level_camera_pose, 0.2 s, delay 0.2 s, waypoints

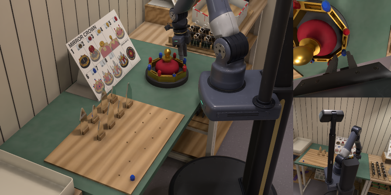R 176 1015 1756, 14 99 -7, 47 0 88, 30. Base. Camera 1119, 0 59 81, 100 1 0
R544754689514599493547500588030 B500500500

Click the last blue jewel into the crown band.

R541750681514599492548500588034 B501500500
